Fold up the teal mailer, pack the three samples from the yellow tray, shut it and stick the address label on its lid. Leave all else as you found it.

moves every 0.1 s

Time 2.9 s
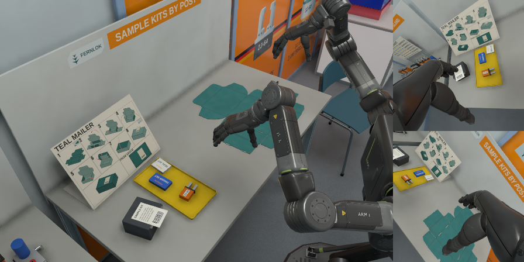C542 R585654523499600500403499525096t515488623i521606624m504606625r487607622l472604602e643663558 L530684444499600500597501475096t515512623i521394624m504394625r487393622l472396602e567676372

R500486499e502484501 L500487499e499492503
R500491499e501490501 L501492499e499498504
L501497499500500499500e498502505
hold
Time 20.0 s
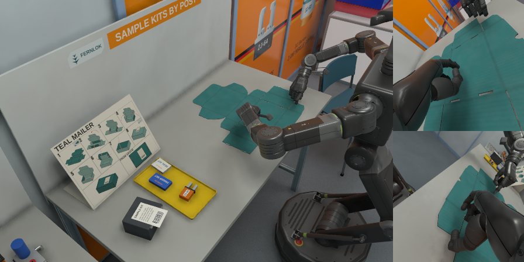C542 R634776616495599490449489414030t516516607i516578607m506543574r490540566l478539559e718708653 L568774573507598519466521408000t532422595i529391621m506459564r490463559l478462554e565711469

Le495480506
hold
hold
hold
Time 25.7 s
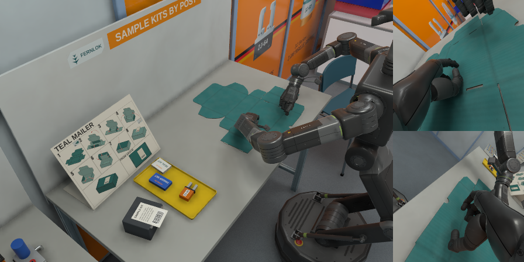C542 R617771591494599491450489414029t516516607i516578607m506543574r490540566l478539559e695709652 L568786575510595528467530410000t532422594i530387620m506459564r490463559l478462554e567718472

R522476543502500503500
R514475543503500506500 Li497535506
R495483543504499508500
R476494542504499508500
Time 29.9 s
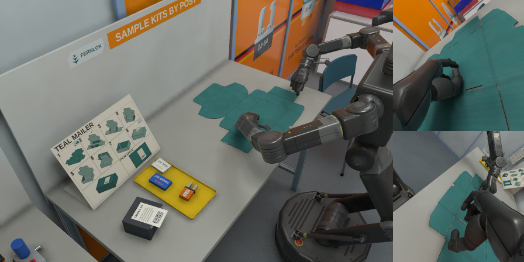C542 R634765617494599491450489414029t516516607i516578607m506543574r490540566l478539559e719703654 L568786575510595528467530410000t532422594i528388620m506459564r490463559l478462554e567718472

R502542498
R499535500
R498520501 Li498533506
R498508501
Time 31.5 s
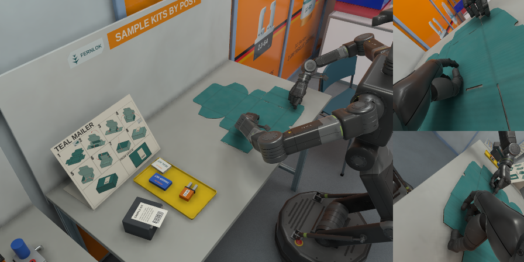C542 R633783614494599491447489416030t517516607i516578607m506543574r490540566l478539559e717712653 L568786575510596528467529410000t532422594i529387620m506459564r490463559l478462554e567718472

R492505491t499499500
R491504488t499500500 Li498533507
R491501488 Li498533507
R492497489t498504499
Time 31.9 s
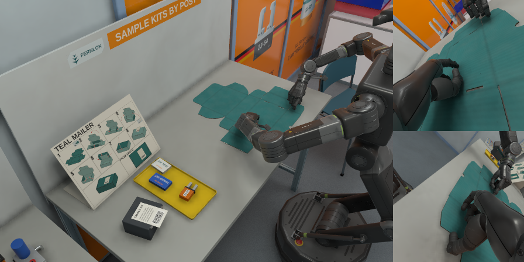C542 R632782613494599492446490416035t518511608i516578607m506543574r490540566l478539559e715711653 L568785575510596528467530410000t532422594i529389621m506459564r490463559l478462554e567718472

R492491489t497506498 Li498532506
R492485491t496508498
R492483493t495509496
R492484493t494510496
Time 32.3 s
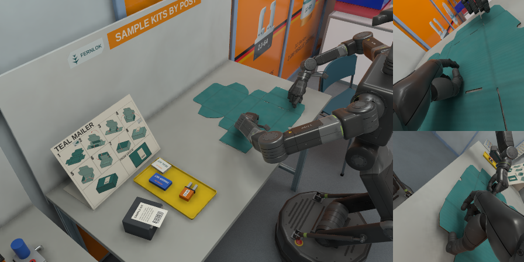C542 R631778611494599491447489416035t519511609i516578607m506543574r490540566l478539559e714709653 L568785575510595528468530410000t532422594i529390621m506459564r490463559l478462554e567718471

R490483490t494511495
R486480485t493511494
R483480481
R481484478t493508496
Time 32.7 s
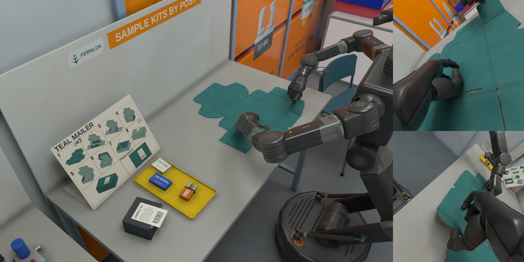C542 R628768607494599491446489416027t517519606i516578607m506543574r490540566l478539559e713707654 L568785575510595528468530410000t532422594i528390621m506459564r490463559l478462554e567718471

R480490476e479495500
R480495476 Li499530506
R483498479t499499500
R486505479t500497501
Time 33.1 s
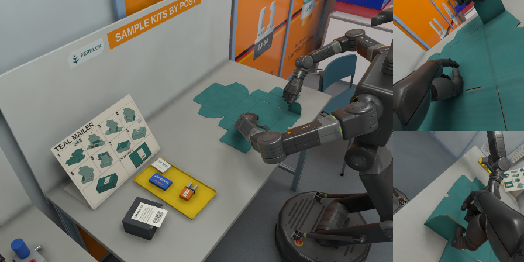C542 R620767597494599490447489416023t511523604i516578607m506543574r490540566l478539559e703706654 L567786575510595528468530410000t532422594i530388620m506459564r490463559l478462554e567718471

R485510478t501495501
R483513477t502495502
R482517477t503495501
R484522480t503496501 Li498532506
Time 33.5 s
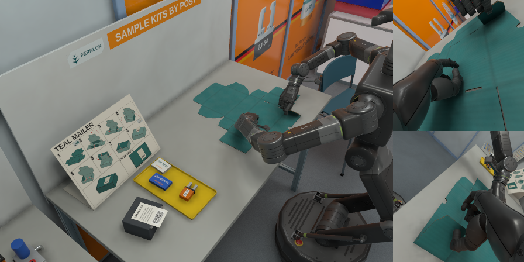C542 R613773588494599490447488416028t514518606i516578607m506543574r490540566l478539559e693709652 L567786575510595528468530410000t532422594i529388620m506459564r490463559l478462554e567718471

R488526485t503497501e480511491
R493524491
R501500504t502498500
R510475517
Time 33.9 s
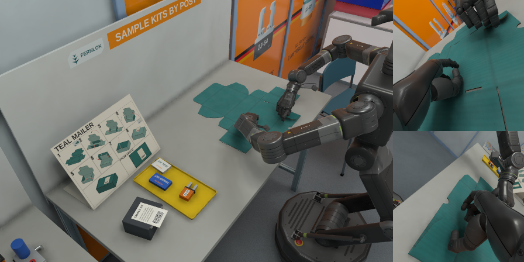C542 R612777586494599490447488416031t516515607i516578607m506543574r490540566l478539559e688712650 L567786575510595528468530410000t532422594i529389621m506459564r490463559l478462554e567718471

R518467530
R524472539
R523476542501500503500t499501500
R516476543503500506500e539484507
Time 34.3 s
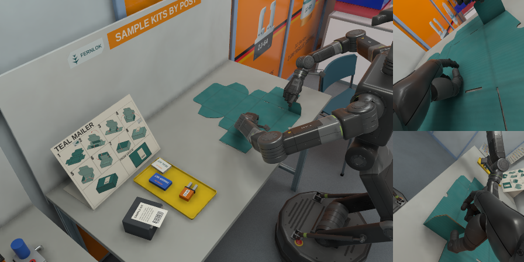C542 R621765600490599492447488416030t517515607i516578607m506543574r490540566l478539559e704707654 L567785575510595528468530410000t532422594i529389621m506459564r490463559l478462554e567718471

R496484543505500507500
R477494543505500507500
R466502543505499508500
R463504543505499508500
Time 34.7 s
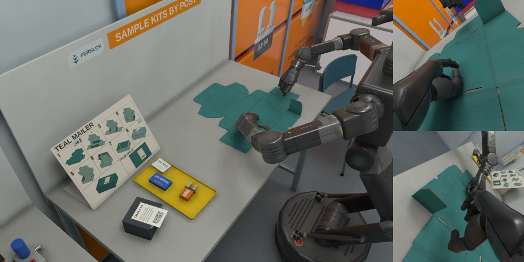C542 R614763618480598499449489415030t516516607i516578607m506543574r490540566l478539559e708705654 L567785575510595528468530410000t532422594i529389621m506459564r490463559l478462554e567718471

R463504542505500508500e483504498
R463503542505500508500
R463503542505500509500
R464506541505500509500
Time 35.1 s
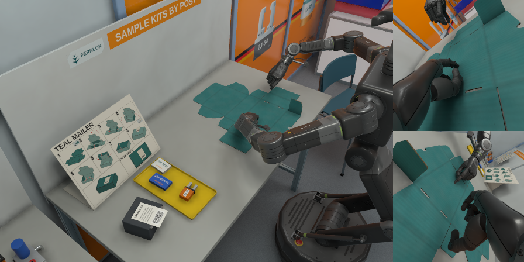C542 R599764636469595506451489414030t516516607i516578607m506543574r490540566l478539559e700708653 L567785575510595528468530410000t532422594i529389621m506459564r490463559l478462554e567718471

R468514538505500509500 Li498531506
R473523532505500508500
R484530519504500507500e490516493
R493531507504501506500
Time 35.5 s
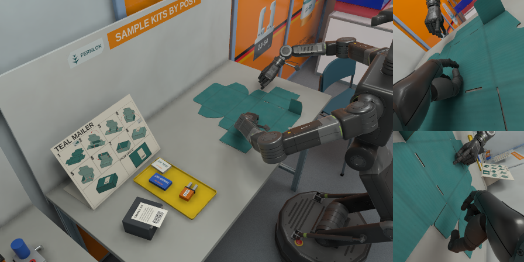C542 R591773647459591511452489413030t516516607i516578607m506543574r490540566l478539559e692714651 L567785575510595528468530410000t532422594i529389621m506459564r490463559l478462554e567718471

R499522501
R500510500
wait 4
R500501501
Li498530506
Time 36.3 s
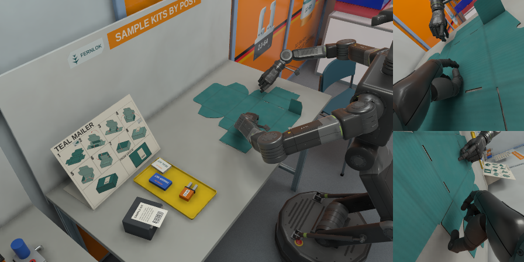C542 R591777647458590514451490413030t516516607i516578607m506543574r490540566l478539559e693717650 L567785575510595528468530410000t532422594i529389621m506459564r490463559l478462554e567718471

R500501501
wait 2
R501509499
R503517497500501500500
R502520498500502500500
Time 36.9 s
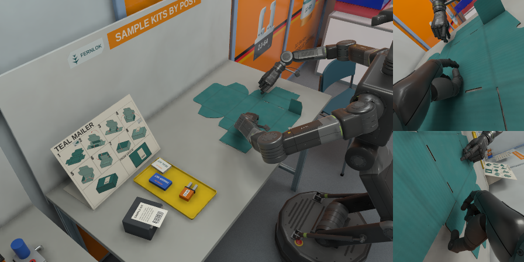C542 R592780646458590514451490413030t516516607i516578607m506543574r490540566l478539559e694719649 L567785575510595528468530410000t532422594i529389621m506459564r490463559l478462554e567718471

R500515500
R497509498
R495506494
R492505491
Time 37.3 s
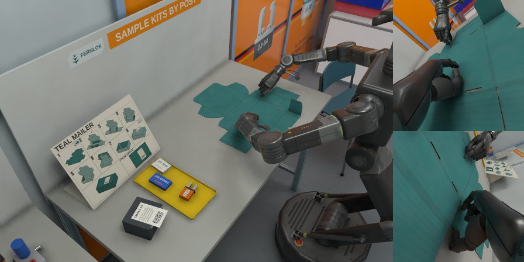C542 R591782645458589515449491414030t515516607i516578607m506543574r490540566l478539559e694720649 L568785575510595528468530410000t532422594i528389621m506459564r490463559l478462554e567718471

R491504490
R492501489t502501500
R492497490 Li499529506
R492491490t501504499e497494501
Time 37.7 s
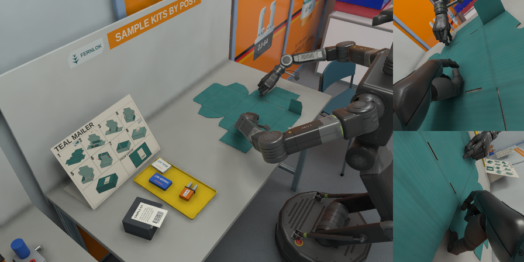C542 R590782644458589516449491415034t517512609i516578607m506543574r490540566l478539559e693719649 L567785575510595528468530410000t532422594i529389621m506459564r490463559l478462554e567718471

R493486490t499506497e497491502
R493484489t498508496
R492486488t497509495
R489485485498498499500t497510495
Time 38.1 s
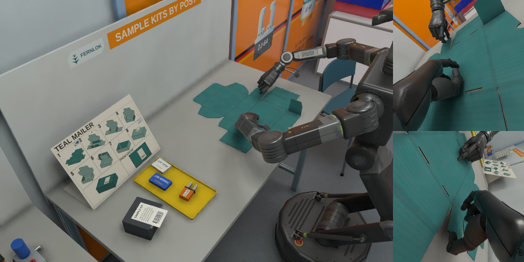C542 R590776644458589516449491415034t518511609i516578607m506543574r490540566l478539559e693716650 L567785575510595528468530410000t532422594i529390621m506459564r490463559l478462554e567718471

R485481481497498497500t497510495 Li499528506
R480481478495499495500t498509495
R479485479495500493500t500504497
R480485486495500492500t501496501
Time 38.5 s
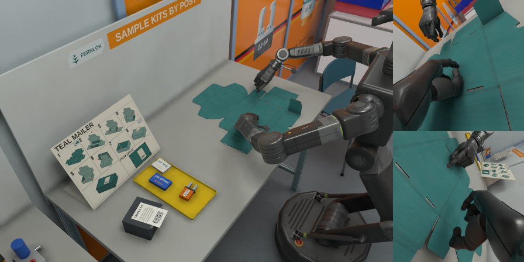C542 R583769636463592511449490414024t515522604i516578607m506543574r490540566l478539559e685712649 L567786574510595528468530410000t532422594i530389621m506459564r490463559l478462554e567718471

R480489485495500491500t501494502
R480498484494500491500t501495502e467494486 Li497529507
R480507484495500492500t500497501
R480511481497500495500
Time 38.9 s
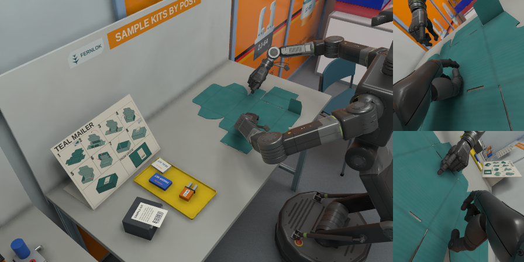C542 R575767630474597503448489415029t516517607i516578607m506543574r490540566l478539559e672710644 L567785574510595528468530410000t532422594i530389621m506459564r490463559l478462554e567718471

R480513478498500497500
R482517478 Li497528506
R485522481
R489526486
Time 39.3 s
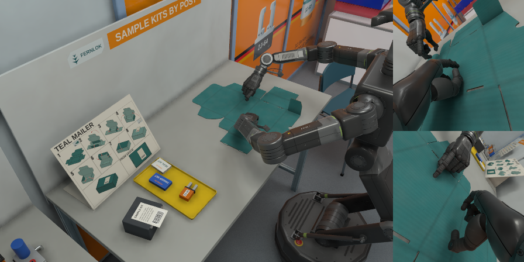C542 R568774621477597501448489415030t516516607i516578607m506543574r490540566l478539559e663714637 L567785574510595528467530410000t532422594i529389621m506459564r490463559l478462554e567718471

R493524492 Li497529506
R500502503
R507479513e510485513
R513469523 Li497529506
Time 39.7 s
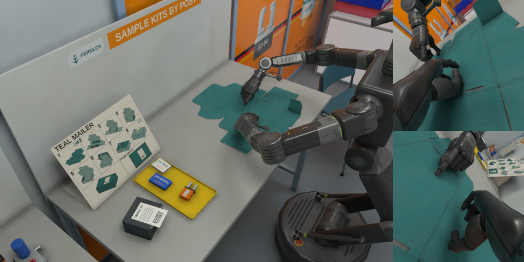C542 R567775620477597502448489416030t516516607i516578607m506543574r490540566l478539559e663715637 L567785574511595528467530411000t532422594i529389621m506459564r490463559l478462554e567718471

R517476525500500500500
R519486526501500502500 Li498530505
R520491525503500505500
R519489521503500506500
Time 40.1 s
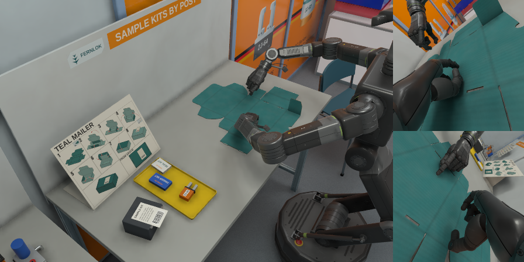C542 R575768629473596504448489415030t516516607i516578607m506543574r490540566l478539559e673711644 L567785575510595528467530411000t532422594i529390621m506459564r490463559l478462554e567718471

R516480517503500506500e526489516
R510470511502500505500e519482513
R505466507502500503500
R502476504 Li497529506
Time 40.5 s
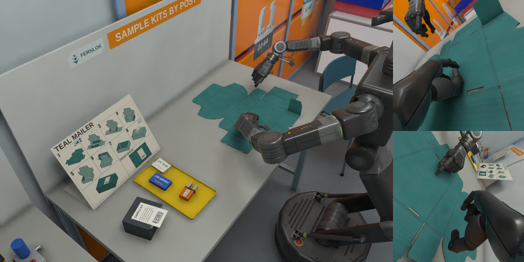C542 R580757634467594508449489415030t516516607i516578607m506543574r490540566l478539559e682705649 L567785575510595528467530410000t532422594i529390621m506459564r490463559l478462554e567718471

R500490502
hold
hold
R499501502
hold
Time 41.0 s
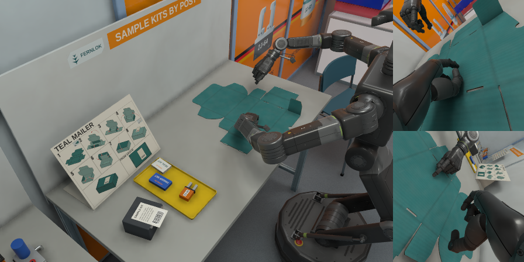C542 R581754634467594509449489415030t516516607i516578607m506543574r490540566l478539559e682704650 L567785575510595528467530410000t532422594i529389621m506459564r490463559l478462554e567718471

hold
R499501503
hold
hold
Li498530506
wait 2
R509499513500500501500
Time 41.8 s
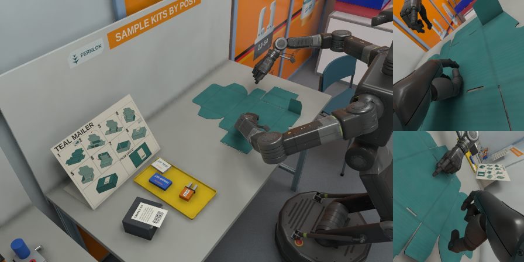C542 R581754635467594508449489415030t516516607i516578607m506543574r490540566l478539559e682704650 L567785575510595528467530410000t532422594i529389621m506459564r490463559l478462554e567718471

R520499524501500502500
R526510531502500504500
R524525527503499505500
R516540519503500505500e520518502 Li497529506
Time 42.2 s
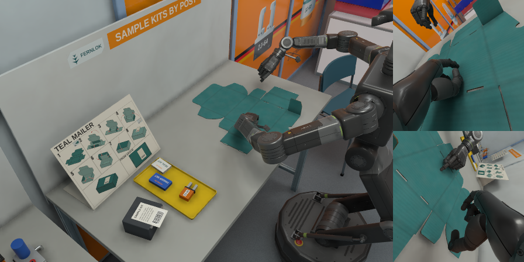C542 R590758644462592511449490414030t516516607i516578607m506543574r490540566l478539559e693707652 L567785575510595528467530410000t532422594i529389621m506459564r490463559l478462554e567718471

R507546509503500505500e511520498
R502544503502500503500e503520496
R500536501e499518495 Li498529506
R499520502e498510497
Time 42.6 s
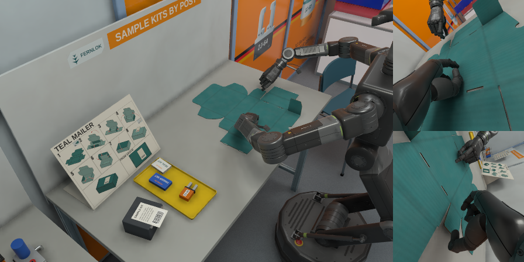C542 R592775646458590514450490414030t516516607i516578607m506543574r490540566l478539559e695715651 L567785574510595528467530410000t532422594i529389621m506459564r490463559l478462554e567718471

R499509501
hold
R499501501
hold
R497505501500499500500
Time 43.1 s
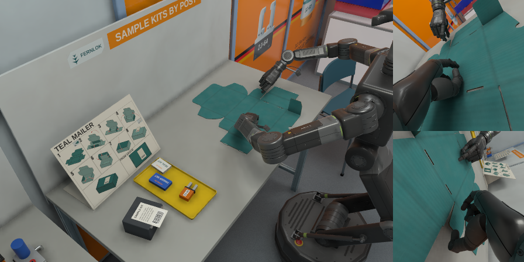C542 R592777646458590514450490414030t516516607i516578607m506543574r490540566l478539559e695716650 L567785575510595528467530410000t532422594i529389621m506459564r490463559l478462554e567718471

R494513501500498500500
R493519500500498500500
R495518501
R497512500
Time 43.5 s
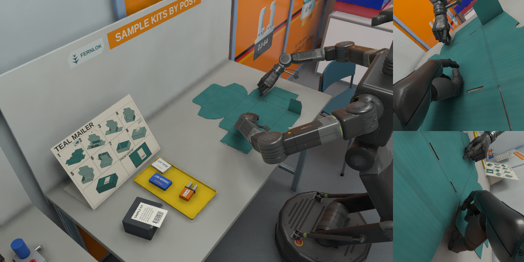C542 R590782646458590513452490413030t516516607i516578607m506543574r490540566l478539559e692720649 L567785575510595528467530410000t532422594i529389621m506459564r490463559l478462554e567718471

R496506497
R494506493i500499501
R492505489t502499500
R491503489t502500500
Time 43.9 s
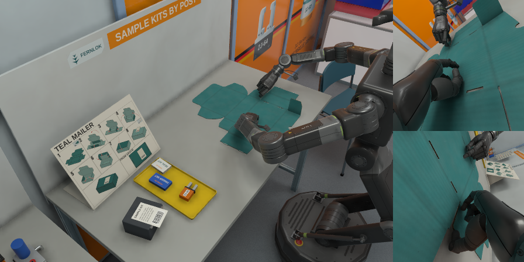C542 R589782645457589515451491413031t515515607i516577608m506543574r490540566l478539559e691720648 L568785575510595528467530410000t532422594i528390621m506459564r490463559l478462554e567718471

R492499489 Li499528506
R493494490
R493488490t501505499e498491502
R493484489t500506498
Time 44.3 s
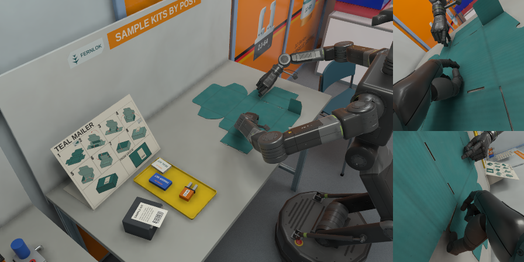C542 R588780644458590515451491413034t518511609i516577608m506543574r490540566l478539559e690718649 L567785575510595528467530410000t532422594i529391621m506459564r490463559l478462554e567718471

R493485489t498508497
R492487487
R488483484498499498500t498509497 Li498527506
R483482481496499496500t498508497
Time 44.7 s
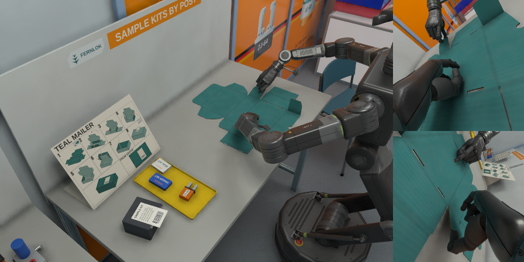C542 R587773642458590514451491413031t517514607i516577608m506543574r490540566l478539559e690714650 L567785575510595528467530410000t532422594i529391621m506459564r490463559l478462554e567718471

R480483478495499493500 Li498526506
R477489478495499492500t498506498
R476492479495499491500
R478494483495500491500 Li498527506
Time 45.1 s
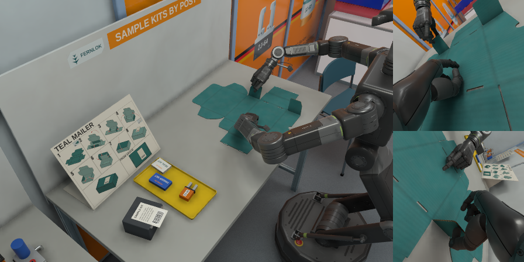C542 R579767634467594508451490413025t515521605i516577608m506543574r490540566l478539559e678711647 L567785574510595528468530410000t532422594i529388621m506459564r490463559l478462554e567718471

R480502484494501491500t500499500e468497483 Li497528506
R481509483495501493500e471501482 Li497529506
R481512479t501497501e475504483 Li498528506
R482516477t500497501e480507484 Li498528506
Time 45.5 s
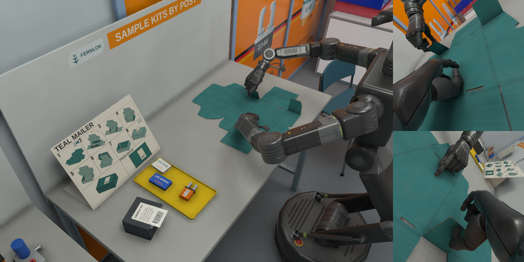C542 R571769626476597501449489414026t515520605i516577608m506543574r490540566l478539559e666711640 L567785574510595528467530410000t532422594i529389621m506459564r490463559l478462554e567718471

R483520479t500497501
R486524483500500500500t500497501
R490527487
R497515497
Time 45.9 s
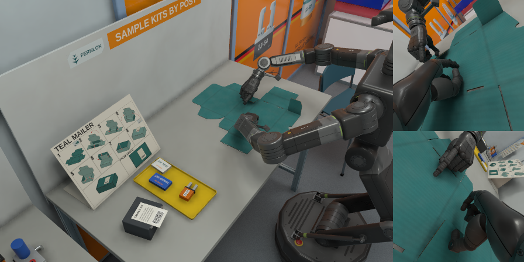C542 R565778618477597502449489414029t516516607i516577608m506543574r490540566l478539559e660716634 L567785574510595528467530410000t532422594i529389621m506459564r490463559l478462554e567718471

R504489508
R510472519 Li497529505
R514472524
R518482526500500501500e520488519
